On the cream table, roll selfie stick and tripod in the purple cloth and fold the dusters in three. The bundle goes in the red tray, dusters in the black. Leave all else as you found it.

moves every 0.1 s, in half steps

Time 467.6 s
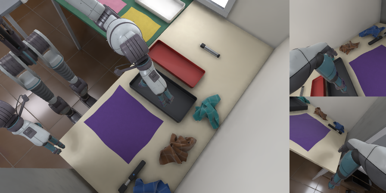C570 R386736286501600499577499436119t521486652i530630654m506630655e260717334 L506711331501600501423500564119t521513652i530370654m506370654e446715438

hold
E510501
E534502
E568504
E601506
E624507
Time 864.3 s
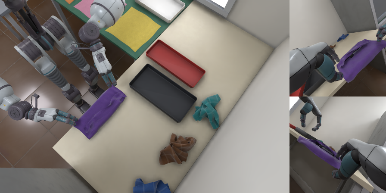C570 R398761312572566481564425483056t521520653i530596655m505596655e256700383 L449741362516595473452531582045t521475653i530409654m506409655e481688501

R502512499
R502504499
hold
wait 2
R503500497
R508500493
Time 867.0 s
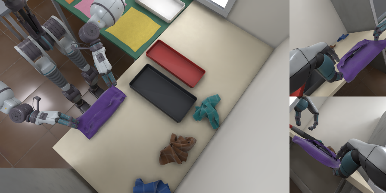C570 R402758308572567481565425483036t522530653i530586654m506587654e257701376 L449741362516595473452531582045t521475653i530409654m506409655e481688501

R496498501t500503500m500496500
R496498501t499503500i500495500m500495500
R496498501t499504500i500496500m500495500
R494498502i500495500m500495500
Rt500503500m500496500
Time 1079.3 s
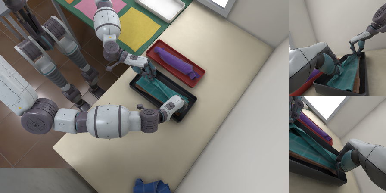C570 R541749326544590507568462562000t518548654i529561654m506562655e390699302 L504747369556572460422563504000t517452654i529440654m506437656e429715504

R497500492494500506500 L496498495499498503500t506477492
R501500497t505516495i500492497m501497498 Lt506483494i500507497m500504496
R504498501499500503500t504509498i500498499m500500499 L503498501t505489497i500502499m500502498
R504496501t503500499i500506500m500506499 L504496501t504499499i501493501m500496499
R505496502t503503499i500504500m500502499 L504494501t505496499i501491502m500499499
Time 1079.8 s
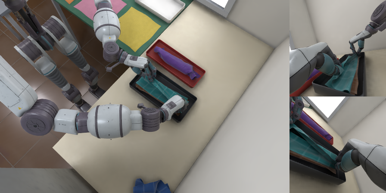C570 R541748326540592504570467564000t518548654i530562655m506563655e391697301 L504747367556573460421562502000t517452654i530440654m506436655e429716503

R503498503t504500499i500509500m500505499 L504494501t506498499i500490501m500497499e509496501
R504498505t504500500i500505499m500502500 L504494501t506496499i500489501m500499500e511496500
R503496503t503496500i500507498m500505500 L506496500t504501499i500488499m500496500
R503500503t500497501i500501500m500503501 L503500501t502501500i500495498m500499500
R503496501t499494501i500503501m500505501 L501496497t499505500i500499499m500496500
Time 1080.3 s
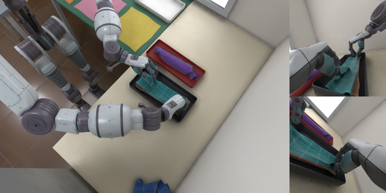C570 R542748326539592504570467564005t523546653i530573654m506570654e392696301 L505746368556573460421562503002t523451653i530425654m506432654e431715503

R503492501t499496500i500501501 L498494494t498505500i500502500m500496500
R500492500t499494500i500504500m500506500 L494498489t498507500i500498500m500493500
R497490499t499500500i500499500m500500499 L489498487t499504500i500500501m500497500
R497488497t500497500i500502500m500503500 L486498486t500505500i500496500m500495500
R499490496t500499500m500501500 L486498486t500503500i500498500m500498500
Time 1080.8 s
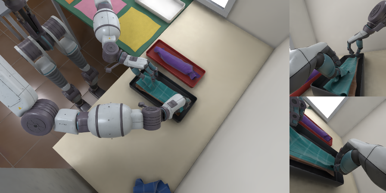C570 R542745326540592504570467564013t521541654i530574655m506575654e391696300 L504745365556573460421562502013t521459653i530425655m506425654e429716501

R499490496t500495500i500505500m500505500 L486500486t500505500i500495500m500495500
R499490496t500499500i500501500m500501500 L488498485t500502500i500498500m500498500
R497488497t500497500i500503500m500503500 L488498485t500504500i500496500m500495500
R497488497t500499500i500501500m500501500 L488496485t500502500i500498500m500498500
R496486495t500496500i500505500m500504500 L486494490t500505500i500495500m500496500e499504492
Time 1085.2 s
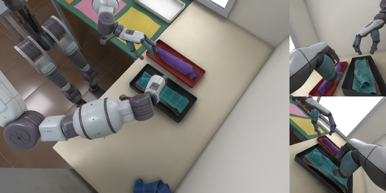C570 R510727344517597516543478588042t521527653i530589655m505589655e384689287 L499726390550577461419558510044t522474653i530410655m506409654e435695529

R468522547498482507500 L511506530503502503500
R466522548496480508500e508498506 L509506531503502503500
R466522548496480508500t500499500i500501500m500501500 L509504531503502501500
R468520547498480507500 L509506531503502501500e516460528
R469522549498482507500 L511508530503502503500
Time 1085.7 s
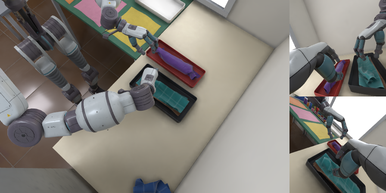C570 R503732354510598515530483594044t521526653i530590655m505590655e386690289 L501727397548579462418556513044t522474653i530410655m506409654e438686536

R468522547498482507500 L511506530503502503500
R470522547498482507500 L510504528
R473518539498484507500 L506506523501502502500
R481514530498488505500 L506504517
R490506514 L503502509
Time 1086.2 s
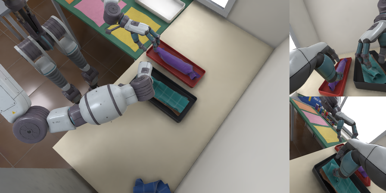C570 R495737365503599513517486598044t521526653i530590655m505590655e388691292 L503728404546580462417554515044t522474653i530410655m506409654e441677541

hold
L500500500502500499500
hold
hold
R503504501498498501500i500499500m500499500
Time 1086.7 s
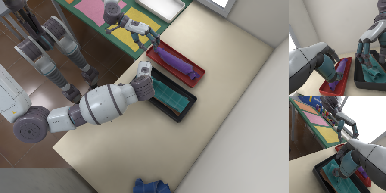C570 R495737365502599514517486598044t521526653i530590655m505590655e388691293 L503728404546581463417554516044t522474653i530410655m506409654e441677542

R505510502496498501500t500502500i500498500m500498500
R510516503494498500500t501504500
R512518504492496501500t500502500m500498500
R515518505490496501500t500503500i500498500
R515518505490496501500t500506499i500495499m500497499
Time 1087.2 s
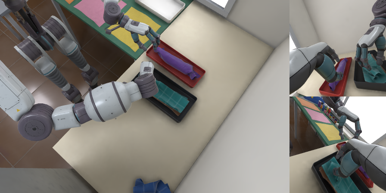C570 R498741366501600507514493599038t521530653i530587655m505588655e393690295 L503728404546581463417554516044t522474653i530410655m506409654e441677541

R512520504492498501500t500501500i500499500m500499500
R508520504494498500500i500499500m500499500
R504520501i500501500
R500520500
R500520500
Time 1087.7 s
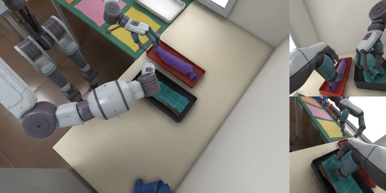C570 R499746366501600504513496599036t521530653i530586654m505586654e395690297 L503728404546581463417554516044t522474653i530410655m506409654e441677541

R500518500i500499500m500499500
R500514500
R501512502t500502500i500500501m500498500
Rt500501500i500501500m501500500
R501502504t501508498i500496499m500498499
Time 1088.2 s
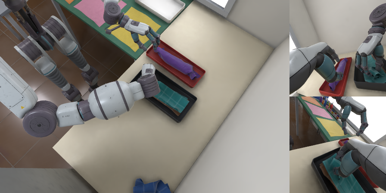C570 R499749367501600504513496599034t521531653i530586655m506585654e395692298 L503728404546581463417554516044t522474653i530410655m506409654e441677542

Rt501515497i500491498m500495499
R499500504t501519495i500488497m500494498
Rm500495499
R499500504t501508498i500494499m500496499
R501500504m500497500
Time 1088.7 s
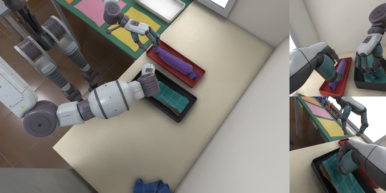C570 R499749367501600504513496599003t523551649i530572652m506577652e395692298 L503728404546581463417554516044t522474653i530410655m506409654e441677542

R501500504t500503500i500497500m500497500
R501500504t500504500i500496500m500496500
Rt500505499
R499500504t500506499i499495499m500496500
Rt500507498i499493498m500496500
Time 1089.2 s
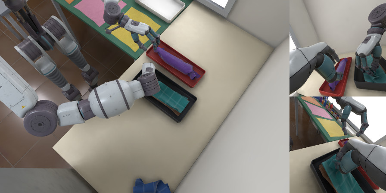C570 R499749368501600504513496599000t523553650i530572653m506572653e395692299 L503728404546581463417554516044t522474653i530410655m506409654e441677542

R501500504
R501500504t501507498i500492498m500497500
Rt501508497m500498499
R499500504i500491497
Rt501509497m500498499
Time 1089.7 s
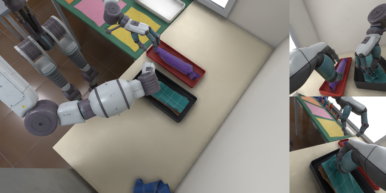C570 R499749369501600504513496599000t523553650i530571653m506569652e396692299 L503728404546581463417554516044t522474653i530410655m506409654e441677542

Ri500491497
Rm500499500
Rm500499500
hold
Rt501510497
Ri499490497
Rm500498500
hold
Rt501511496i500489496
Rm500498499
Ri500488496
R501498502
R503496503500504500500
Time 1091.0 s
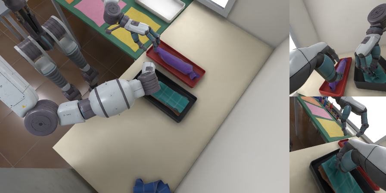C570 R499749369501600504513496599000t522553651i530571654m506567653e396692299 L503728404546581463417554516044t522474653i530410655m506409654e441677542

R506492506502506499500m501498499
R507488508504508499500
R505486509506508498500
R505486509506510500500e494500496
R507486508506510500500
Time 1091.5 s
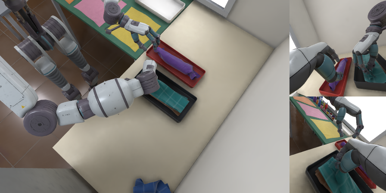C570 R501746371502600507520493598000t522553651i530571654m506567653e395693299 L503728404546581463417554516044t522474653i530410655m506409654e441677541

R510484509504510499500
R508488510506510498500 L500500500
R508490512506510498500
R508494510506512498500
R508496512508512497500
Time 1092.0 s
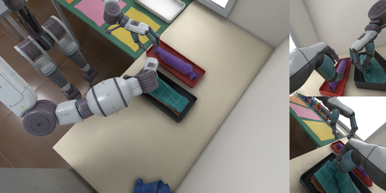C570 R503743374503599511529488595000t522553651i530571654m506567653e394694300 L503728404546581463417554516044t522474653i530410655m506409654e441677542

R508498512508512497500
R508500512507512495500
R511498513507512495500
R509500514508512497500
R509498514508512497500
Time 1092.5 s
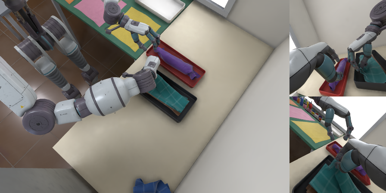C570 R506742378507598517538481591000t522553651i530571654m506567653e391697302 L503728404546581463417554516044t522474653i530410655m506409654e441677542

R508500512507512495500
R508500510507510495500
R507500508505508496500
R505500507504506499500
hold
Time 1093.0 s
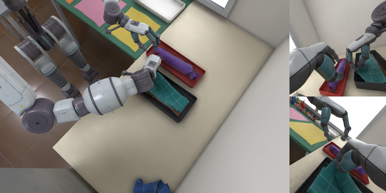C570 R508742380511597521545476586000t522553651i530571654m506567653e388700303 L503728404546581463417554516044t522474653i530410655m506409654e441677541

hold
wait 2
R497498499498500501500
R497496497496502501500
R497494497496504501500
R494492496495504504500
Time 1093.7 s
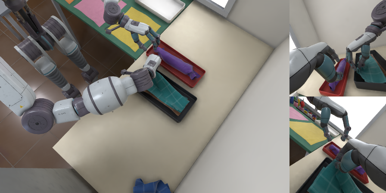C570 R507742380511597520546477586000t522553651i530571654m506567653e388700303 L503728404546581463417554516044t522474653i530410655m506409654e441677541

R494492494495504504500
R495490493495506504500
R494494494493506505500
R493494492491504505500
R491496493491504505500
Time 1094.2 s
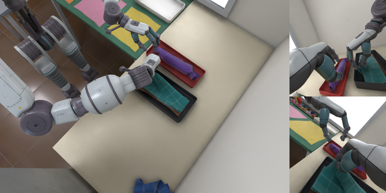C570 R505740378508599514551484585000t522553651i530571654m506567653e388698300 L503728404546581463417554516044t522474653i530410655m506409654e441677541

R488498491491504505500
R488498491491506505500
R490498489489506506500
R490500491489504506500
R491502493491504505500
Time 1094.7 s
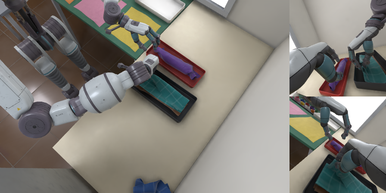C570 R503740376504600506555492583000t522553651i530571654m506567653e388696298 L503728404546581463417554516044t522474653i530410655m506409654e441677541

R491506493494502506500
R491506493494502506500
R493506492493502505500
R494508494493502505500
R492508494493502505500
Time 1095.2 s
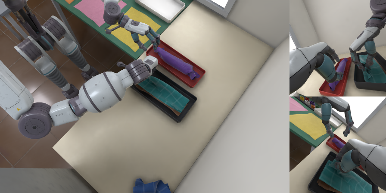C570 R500741373500600499557501582000t522553651i530571654m506567653e389695297 L503728404546581463417554516044t522474653i530410655m506409654e441677541

R492506494495502504500
R494506494495502504500
R494506496
hold
hold
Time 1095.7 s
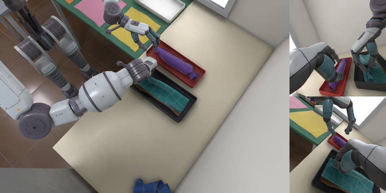C570 R499743372497600496558505581000t522553651i530571654m506567653e389695297 L503728404546581463417554516044t522474653i530410655m506409654e441677541

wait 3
R503498501501500497500
R505498502505500496500
R506498504509500495500
R506498506510498492500
R509498507512498492500
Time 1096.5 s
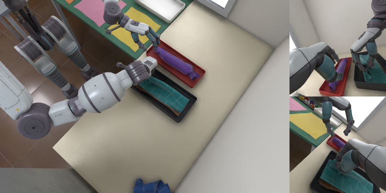C570 R500742373501600501557499582000t522553651i530571654m506567653e387696297 L503728404546581463417554516044t522474653i530410655m506409654e441677541

R509496507512496492500
R509498507514496491500
R509498507514498491500
R509500507512498492500
R512496509512498492500
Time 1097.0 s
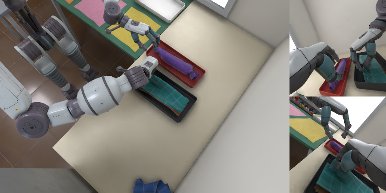C570 R503742375508599512555486582000t522553651i530571654m506567653e384699299 L503728404546581463417554516044t522474653i530410655m506409654e441677542

R510500509514498491500
R508502510516498490500
R507506508516498490500
R509504507515498488500
R507508508518498490500
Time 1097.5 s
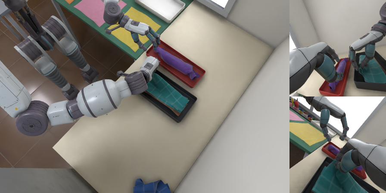C570 R505742378515596523552473581000t522553651i530571654m506567653e381703302 L503728404546581463417554516044t522474653i530410655m506409654e441677541

R507508508518500490500e483518512
R507508508518500490500
R506508506515500488500
R506508504513500489500
R503510501512500492500
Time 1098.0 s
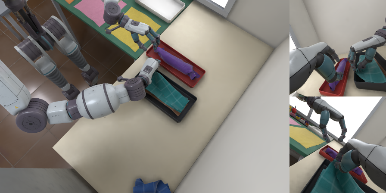C570 R507743381524590538547455576000t522553651i530571654m506567653e377708306 L503728404546581463417554516044t522474653i530410655m506409654e441677542

R499514498509500495500
R497512497505500496500
R494514496504502499500
R494514496504502499500
R495512493505502496500
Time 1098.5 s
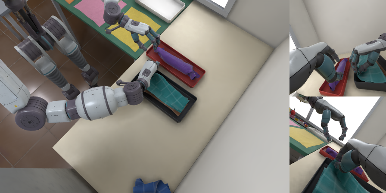C570 R507746380527587542546450573000t522553651i530571654m506567653e374710309 L503728404546581463417554516044t522474653i530410655m506409654e441677542

R494512494
R494512494502502499500
R494508494
R493504492499502503500
R491502493495502504500
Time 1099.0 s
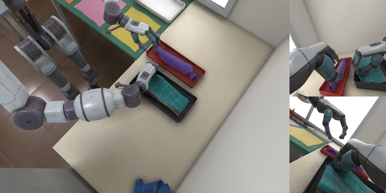C570 R505749378528586543547448572000t522553651i530571654m506567653e371712309 L503728404546581463417554516044t522474653i530410655m506409654e441677541

R491500493493502505500
R490500491493502505500
R490502489493502505500
R490502491493502505500
R491502493493502505500
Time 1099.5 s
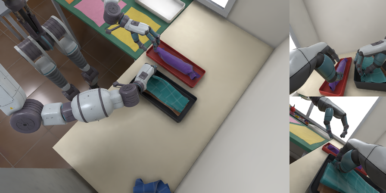C570 R503749376526589538550454573000t522553651i530571654m506567653e370710305 L503728404546581463417554516044t522474653i530410655m506409654e441677542

R491500493491502505500
R491498493490502508500
R491498493488502508500
R491498493488502508500
R492500494488502508500
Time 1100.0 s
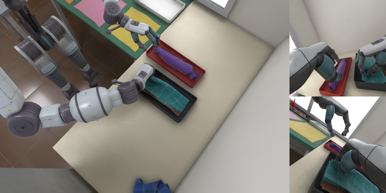C570 R501749374521593530554463576000t522553651i530571654m506567653e370707301 L503728404546581463417554516044t522474653i530410655m506409654e441677541

R494498494488502508500
R494498494488502508500e510482481
R494498494490502508500
R496500495493502505500
R497500499497502503500
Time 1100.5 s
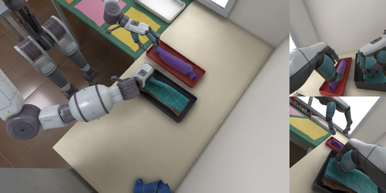C570 R498749372515597520558475578000t522553651i530571654m506567653e372704298 L503728404546581463417554516044t522474653i530410655m506409654e441677541

hold
hold
R500500500
hold
R500498500498500501500
R500496500495500504500
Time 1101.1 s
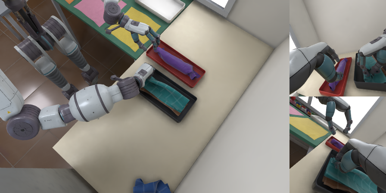C570 R498749372514597519558476578000t522553651i530571654m506567653e373704298 L503728404546581463417554516044t522474653i530410655m506409654e441677541

R503492503492498507500
R504488505486498509500
R504484505485500512500
R503482503483500512500
R501486504485500512500
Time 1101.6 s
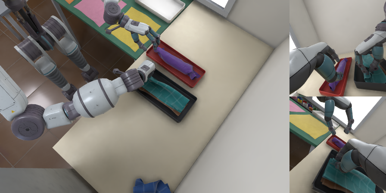C570 R498746372506599509559489580000t522553651i530571654m506567653e380700297 L503728404546581463417554516044t522474653i530410655m506409654e441677541

R503486503485500512500
R501490502485500512500
R503492501485500512500
R501494502485500512500
R501494502487500511500
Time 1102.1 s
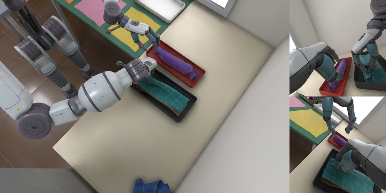C570 R498744372497600496560505580000t522553651i530571654m506567653e388695297 L503728404546581463417554516044t522474653i530410655m506409654e441677541

R501494502486500509500
R501496502487500511500
R503492501486500509500
R500494500490500508500
R500498500493500505500
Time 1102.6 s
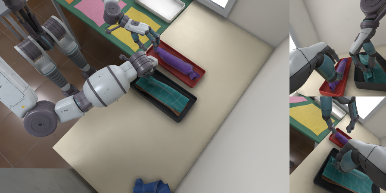C570 R498742372488598484559520579000t522553651i530571654m506567653e395691298 L503728404546581463417554516044t522474653i530410655m506409654e441677541

hold
hold
hold
hold
R500502500499500503500
R501504502497500503500
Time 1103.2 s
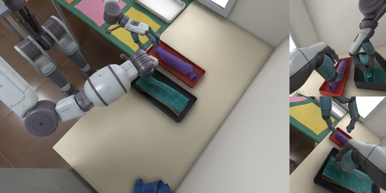C570 R498742372487598483559521578000t522553651i530571654m506567653e397691299 L503728404546581463417554516044t522474653i530410655m506409654e441677541

R503506503495500504500
R504508505493500505500
R504508505491500505500
R504508505491500505500
R504508505495500504500
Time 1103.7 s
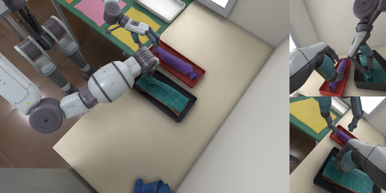C570 R499744372483596477558529577000t522553651i530571654m506567653e401690301 L503728404546581463417554516044t522474653i530410655m506409654e441677541

R503508503
R501510502
R501510502503500497500
R501510502505500496500
R500510500505500496500
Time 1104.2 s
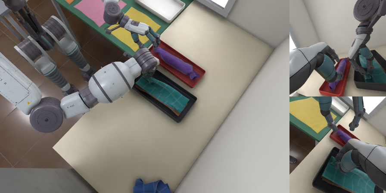C570 R500747373484596479558527577000t522553651i530571654m506567653e401691302 L503728404546581463417554516044t522474653i530410655m506409654e441677541

R499508498507500495500
R499506496508500493500
R496504495510500492500
R494502494510500492500
R493502492510500492500
